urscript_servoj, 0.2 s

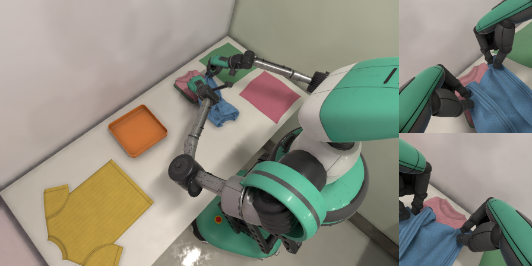R joints 32 46 -36 95 43 -41 22, 594 -210 98, 22 21 -95, 95 19 26, 0, tips 16 38 126, 16 53 126, 7 45 63, -10 43 56, -22 42 51. L joints 59 15 -75 84 18 -50 63, 562 -109 96, 17 -25 -95, -92 30 -25, 0, tips 16 -40 125, 16 -56 127, 7 -45 63, -11 -42 56, -22 -42 51. Torso joints 277. Base. Camera 133 458 992, 26 -39 -88, -71 -69 10
servoj([0.5614, 0.8025, -0.6230, 1.6614, 0.7522, -0.7115, 0.3907]) # right
rq_move(255) # right
set_thumb([0.016, 0.038, 0.126]) # right
set_index([0.016, 0.053, 0.126]) # right
set_middle([0.007, 0.045, 0.063]) # right
set_ring([-0.010, 0.043, 0.056]) # right
set_little([-0.022, 0.042, 0.051]) # right
servoj([1.0229, 0.2628, -1.3084, 1.4679, 0.3083, -0.8756, 1.0913]) # left
rq_move(255) # left
set_thumb([0.016, -0.040, 0.125]) # left
set_index([0.016, -0.056, 0.127]) # left
set_middle([0.007, -0.045, 0.063]) # left
set_ring([-0.011, -0.042, 0.056]) # left
set_little([-0.022, -0.042, 0.051]) # left
set_torso([0.277])
set_base([0.000, 0.000, 0.0000])

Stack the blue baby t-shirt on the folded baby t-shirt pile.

servoj([0.5972, 0.7727, -0.6358, 1.6035, 0.7673, -0.6819, 0.3452]) # right
set_thumb([0.019, 0.072, 0.109]) # right
set_index([0.024, 0.019, 0.108]) # right
set_ring([-0.011, 0.043, 0.056]) # right
set_little([-0.021, 0.042, 0.051]) # right
servoj([1.0265, 0.2427, -1.2991, 1.4136, 0.2863, -0.8361, 1.0905]) # left
set_thumb([0.019, -0.075, 0.109]) # left
set_index([0.023, -0.021, 0.109]) # left
set_little([-0.021, -0.041, 0.051]) # left
